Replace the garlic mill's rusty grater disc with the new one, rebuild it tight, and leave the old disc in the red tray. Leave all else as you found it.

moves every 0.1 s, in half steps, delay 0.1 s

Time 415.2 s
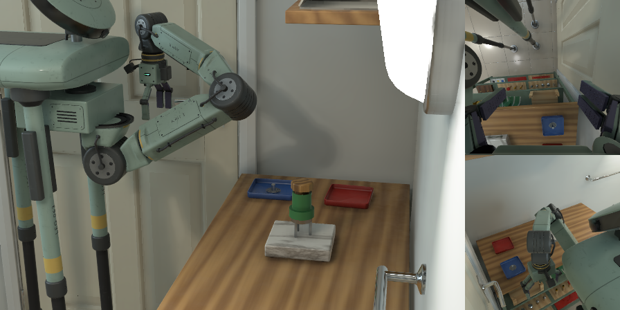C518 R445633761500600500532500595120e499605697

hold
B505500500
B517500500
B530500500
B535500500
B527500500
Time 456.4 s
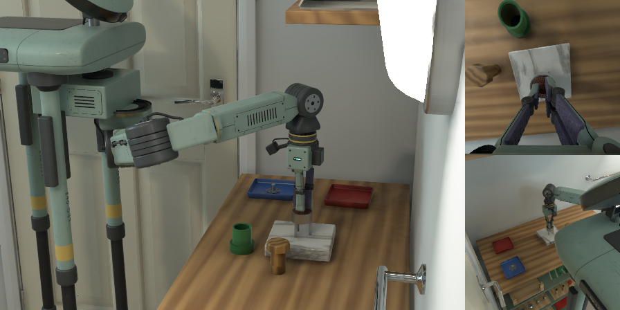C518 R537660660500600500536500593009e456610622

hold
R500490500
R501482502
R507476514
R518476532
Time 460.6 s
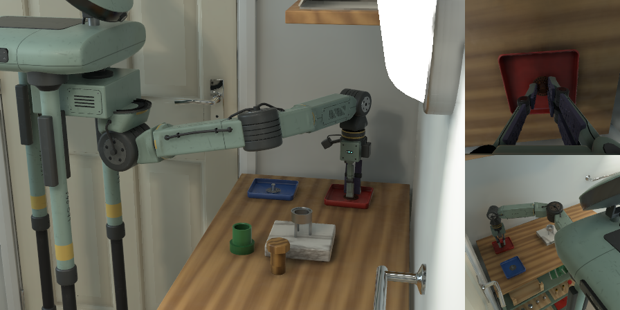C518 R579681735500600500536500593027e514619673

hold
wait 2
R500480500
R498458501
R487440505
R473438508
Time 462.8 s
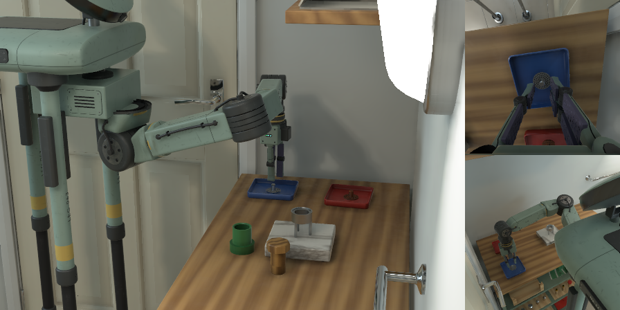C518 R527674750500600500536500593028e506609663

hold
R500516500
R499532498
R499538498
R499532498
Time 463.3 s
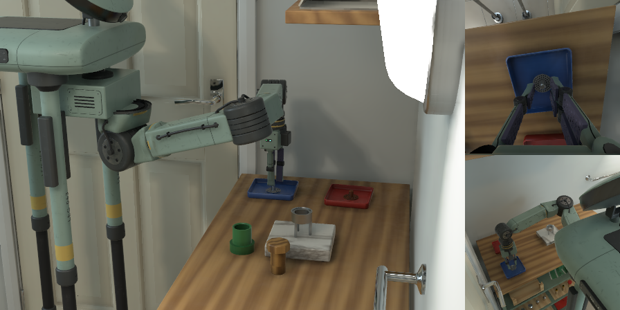C518 R527679750500600500536500593028e507611662

R500518500
R500506500
hold
R500500500500500500472
hold
hold
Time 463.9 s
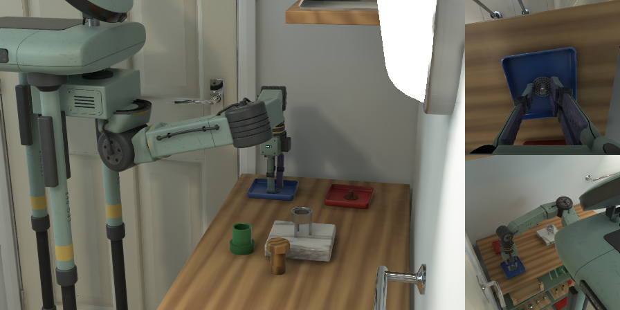C518 R527681750500600500537500593027e507612662

hold
hold
hold
hold
hold
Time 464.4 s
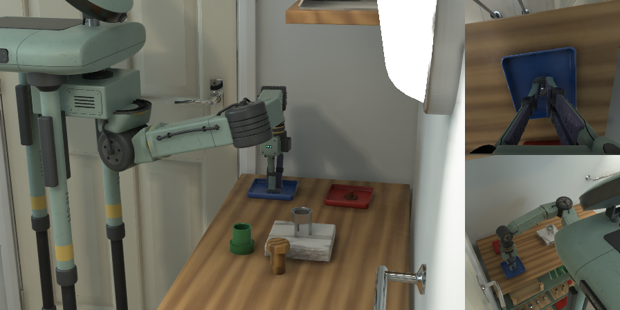C518 R527681750500600500536500593009e507612662

hold
hold
R500482500
R499462498
R501432491
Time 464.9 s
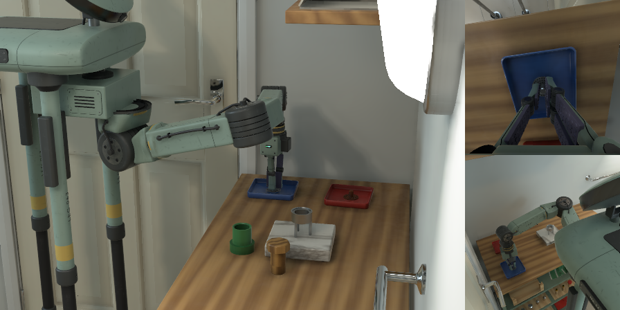C518 R527679750500600500536500593009e506611662

R502416480
R504412458
R507422436
R512438413
R514458402
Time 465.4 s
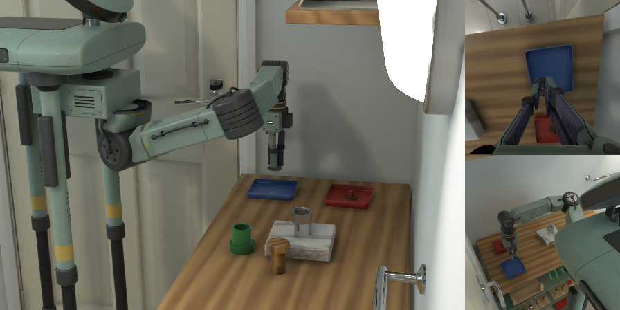C518 R528659740500600500536500593009e497604652

R514476395
R513486393
R512494392
R514498389
R514500391
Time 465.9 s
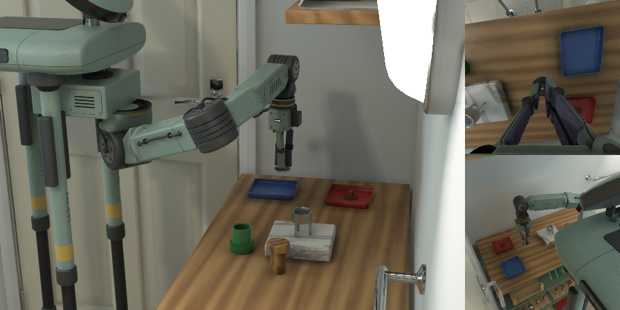C518 R531654712500600500536500593009e482609636

R514500389
R514500389
R513500393e444508467
R514500391e436482476
R514500391e439482479
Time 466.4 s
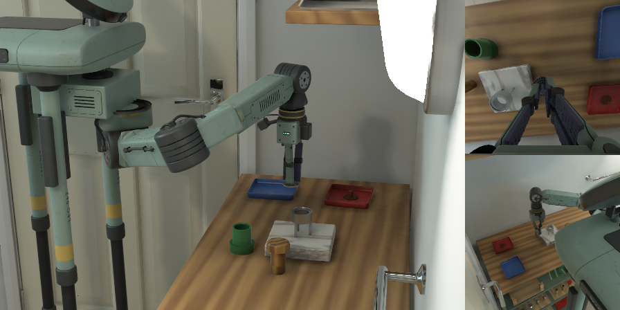C518 R534654684500600500536500593009e466612626

R512502396e453498483
R511506407
R509512431
R506514457
R502510482
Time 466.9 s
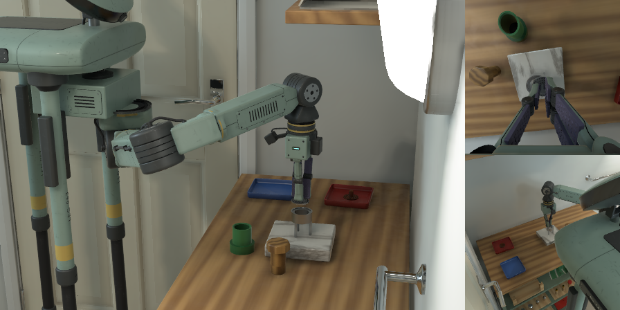C518 R537655661500600500536500593009e458614622

hold
R500500500
hold
hold
R500506500
R500512500
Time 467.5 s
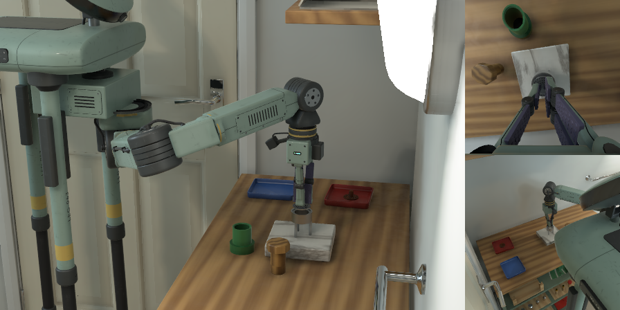C518 R537657660500600500536500593009e457614622

R500514500
R500510500
R500508500
R500508500
hold
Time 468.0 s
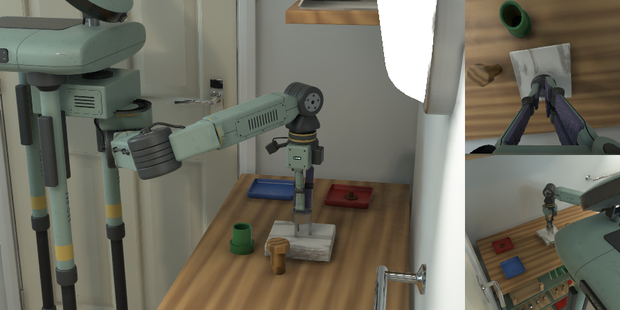C518 R537660659500600500536500593009e457615621

hold
hold
R500500500500500500519
hold
hold
hold
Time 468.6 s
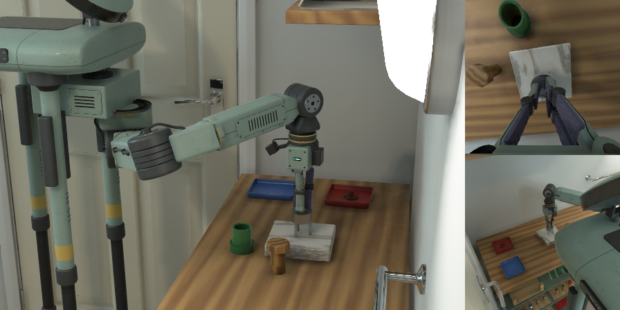C518 R537660659500600500536500593018e457615621

hold
hold
hold
hold
R500484500
R496468501500500500540
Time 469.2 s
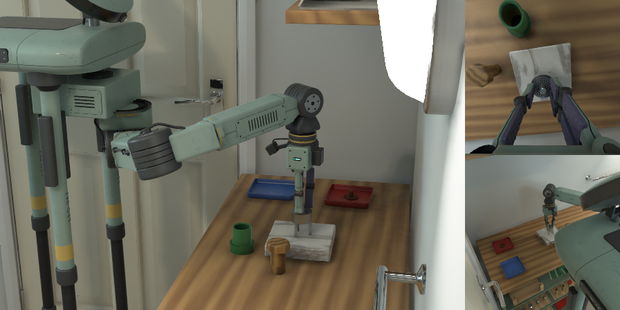C518 R537659659500600500537500593028e457615621

R481464500500500500540
R459474498500500500540
R428486494500500500540e436492487
R404494494500500500535e400474489
R387502493e382476491
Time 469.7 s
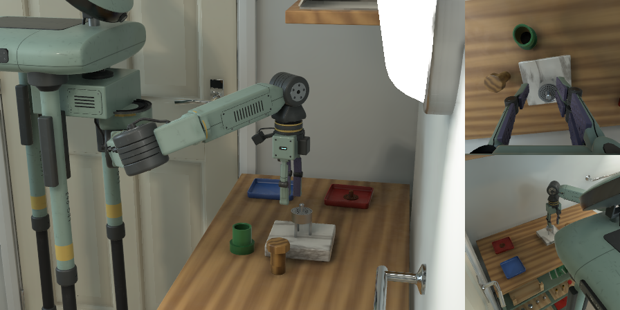C518 R524653659501600500536500593058e444611620

R387512493e389498493
R404536494e408524492
R430554495
R461556497
R483544500
